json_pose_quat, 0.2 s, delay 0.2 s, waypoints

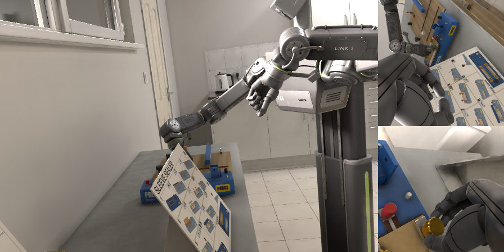R 490 -204 93, -2 0 -100, 0 100 0, 18, tips 13 22 104, 20 54 105, 5 53 105, -8 36 47, -19 35 43. L 471 269 367, 57 -2 -82, 34 92 21, 0, tips 15 -31 91, 16 -48 92, 6 -37 62, -8 -34 56, -18 -33 50. Base. Camera 1009 1031 535, -40 -90 -18, -90 42 -13
{"right": {"position": [0.490, -0.204, 0.093], "rotation": [0.008, -0.002, -1.000, -0.002], "gripper": 0.018, "thumb": [0.013, 0.022, 0.104], "index": [0.020, 0.054, 0.105], "middle": [0.005, 0.053, 0.105], "ring": [-0.008, 0.036, 0.047], "little": [-0.019, 0.035, 0.043]}, "left": {"position": [0.471, 0.269, 0.367], "rotation": [0.295, 0.197, 0.934, 0.050], "gripper": 0.000, "thumb": [0.015, -0.031, 0.091], "index": [0.016, -0.048, 0.092], "middle": [0.006, -0.037, 0.062], "ring": [-0.008, -0.034, 0.056], "little": [-0.018, -0.033, 0.050]}, "base": [0.000, 0.000, 0.000]}

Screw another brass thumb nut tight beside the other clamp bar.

{"right": {"position": [0.488, -0.204, 0.090], "gripper": 0.004, "thumb": [0.014, 0.032, 0.102], "index": [0.019, 0.049, 0.104], "middle": [0.005, 0.050, 0.104], "ring": [-0.009, 0.037, 0.047], "little": [-0.018, 0.035, 0.043]}, "left": {"position": [0.471, 0.268, 0.368], "rotation": [0.295, 0.192, 0.934, 0.051], "middle": [0.005, -0.036, 0.063], "ring": [-0.008, -0.034, 0.055]}, "base": [0.000, 0.000, 0.001]}
